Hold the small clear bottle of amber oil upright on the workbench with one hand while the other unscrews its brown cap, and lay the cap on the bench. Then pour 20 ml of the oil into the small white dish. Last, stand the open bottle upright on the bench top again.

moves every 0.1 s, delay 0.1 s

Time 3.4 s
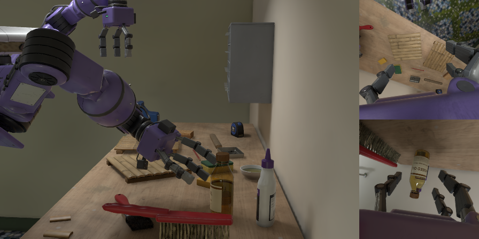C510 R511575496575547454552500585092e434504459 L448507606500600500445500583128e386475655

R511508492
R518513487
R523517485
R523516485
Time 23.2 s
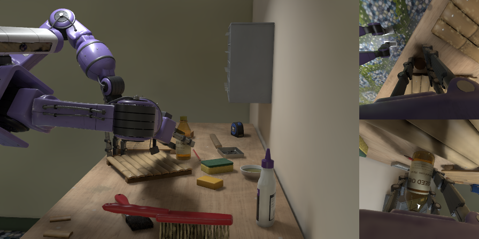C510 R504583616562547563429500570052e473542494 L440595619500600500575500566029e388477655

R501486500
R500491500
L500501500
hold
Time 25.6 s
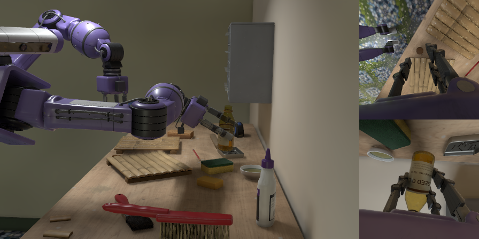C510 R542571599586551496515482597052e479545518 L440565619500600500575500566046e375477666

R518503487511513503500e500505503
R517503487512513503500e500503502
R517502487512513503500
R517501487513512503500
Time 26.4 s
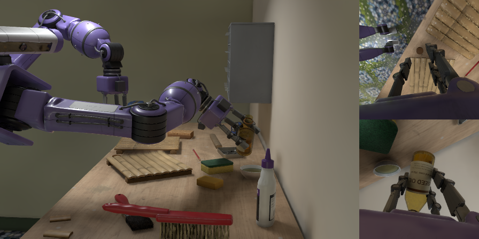C510 R557574588576563488551453572052e479549519 L440565619500600500575500566046e375477666

R507507495517505501500
R505508497517503500500
R502510499518501499500e496507479
R501509501518500499500e495507478
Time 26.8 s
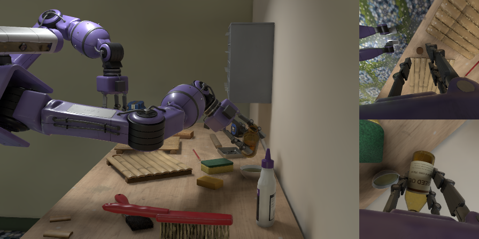C510 R560578587575566499556437554052e478552514 L440565619500600500575500566046e375477666

R499509502518500499500e494508478
R500508502518500499500
R500508502518500499500
R500506502517500499500
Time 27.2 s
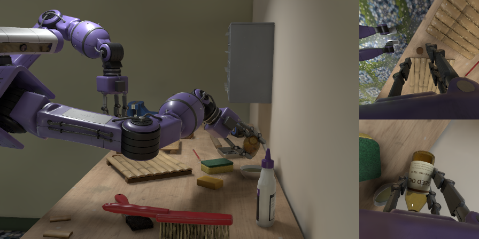C510 R560582587576563517555424534052e475556504 L439565619500600500575500566046e375477666

R500506502516500499500
R500505502514500499500
R500504502511500499500
R500502502509500499500
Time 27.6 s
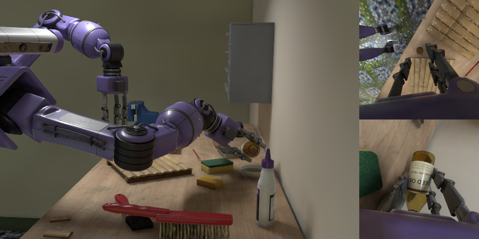C510 R560585588577556530554417516052e472560497 L440565619500600500575500566046e375477666

R500502501507500500500
R500502501504500500500
R500501500502500500500
hold
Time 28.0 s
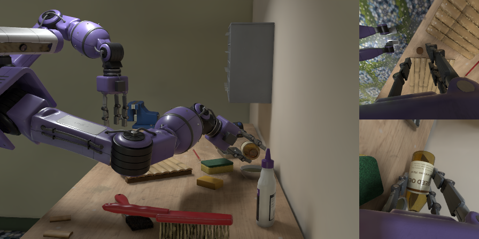C510 R560586589577553535554416508052e471563495 L440565619500600500575500566046e375477666

hold
hold
hold
hold
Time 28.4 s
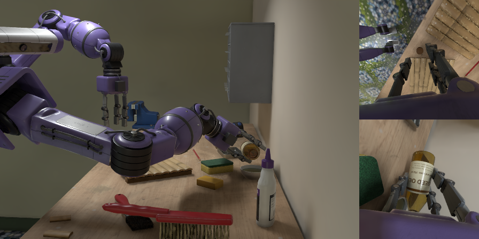C510 R560586589577553535554416508052e470563495 L440565619500600500575500566046e375477666

hold
hold
hold
hold
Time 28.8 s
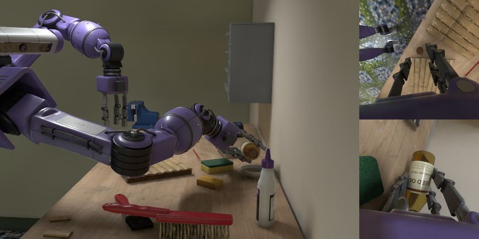C510 R560586589577553535554416508052e470563495 L440565619500600500575500566046e375477666

hold
R499499500501500500500
R499499500503500499500
R500499500503500499500
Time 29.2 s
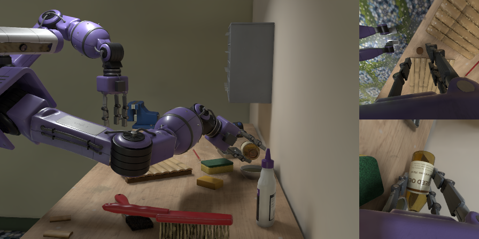C510 R560585589577552536554416507052e470563494 L440565619500600500575500566046e375477666

R500498501503500500500
R500498501503500500500
R500499500503500500500
hold
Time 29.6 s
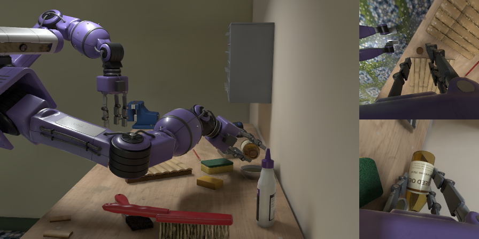C510 R560585589577550538553415503052e470564493 L440565619500600500575500566046e375477666

R500499500502500500500
hold
R499499500501500500500
R499499500501500500500
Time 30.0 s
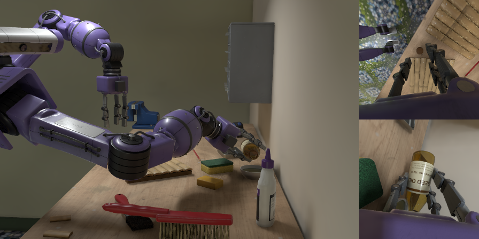C510 R560585589577549539553415501052e469564493 L440565619500600500575500566046e375477666

hold
hold
hold
hold
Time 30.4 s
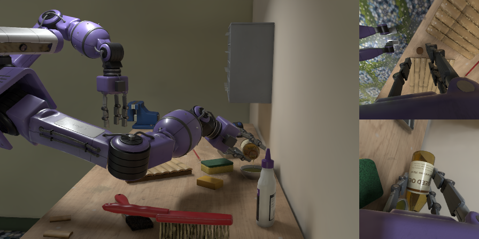C510 R560585589577549540553415501052e469564493 L440565619500600500575500566046e375477666

hold
R500499499501500500500
hold
hold
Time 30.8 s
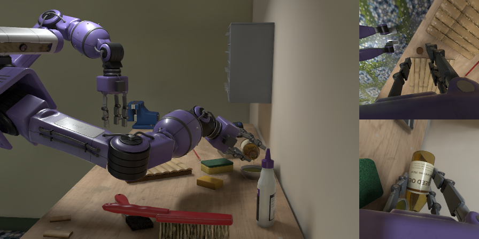C510 R560584589577549540553415500052e469564492 L440565619500600500575500566046e375477666

hold
hold
R500500500
hold
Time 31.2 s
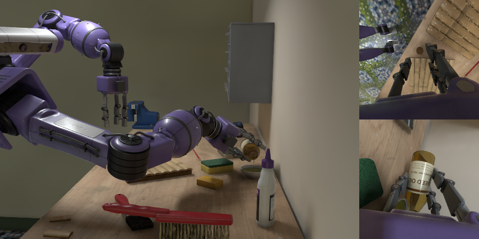C510 R560584589577549540553415500052e469564492 L440565619500600500575500566046e375477666

hold
R500499500501500500500
hold
hold
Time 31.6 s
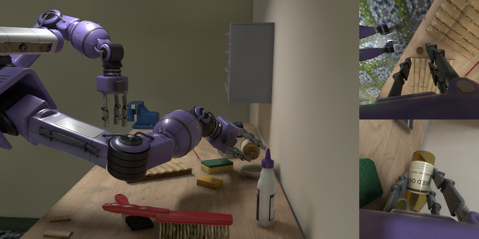C510 R560584589577549541553415499052e469565492 L440565619500600500575500566046e375477666

hold
hold
hold
hold
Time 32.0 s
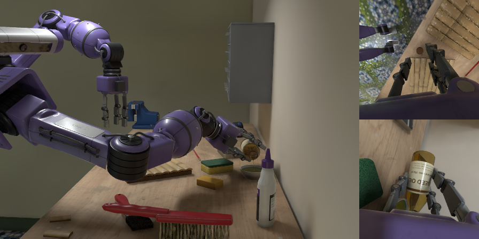C510 R560584589577549541553415499052e469565492 L440565619500600500575500566046e375477666

hold
hold
R500500500501500499500
Re500496498
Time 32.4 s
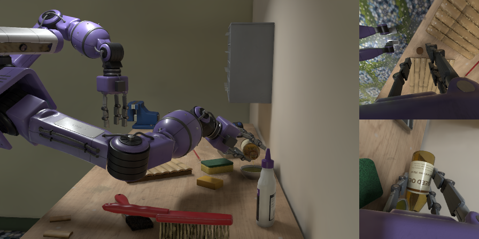C510 R560584589577548541553415499052e469565492 L440565619500600500575500566046e375477666

hold
hold
R499500500
hold
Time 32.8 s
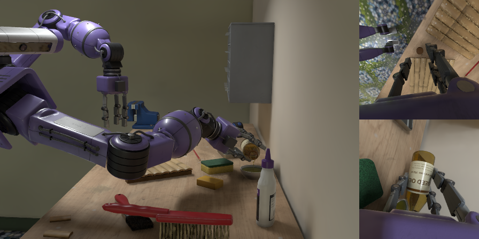C510 R560585589578548541553415499052e469564491 L440565619500600500575500566046e375477666

hold
hold
hold
hold
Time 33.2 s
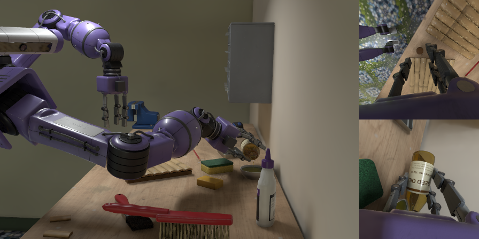C510 R560584589578548541553415499052e469564491 L440565619500600500575500566046e375477666

hold
hold
hold
hold
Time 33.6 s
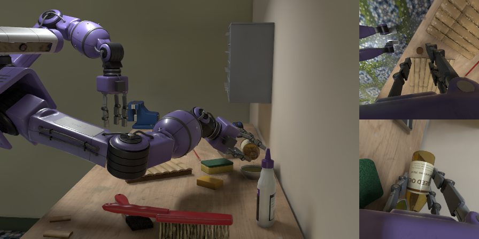C510 R560584589578548541553415499052e469564491 L440565619500600500575500566046e375477666

hold
hold
hold
hold
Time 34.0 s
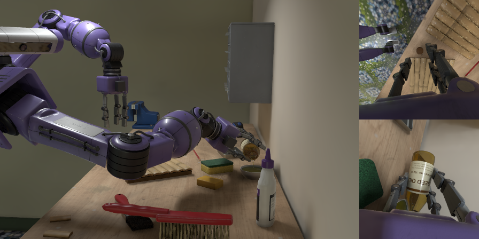C510 R560584589578548541553415499052e469564491 L440565619500600500575500566046e375477666

hold
hold
hold
hold
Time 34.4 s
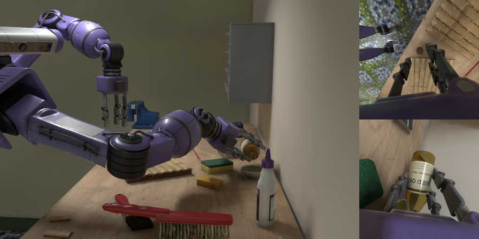C510 R560584589578548541553415499052e469564491 L440565619500600500575500566046e375477666

R500500500497500501500
R500501500495500501500
R500501501494500500500
R499502501494499500500
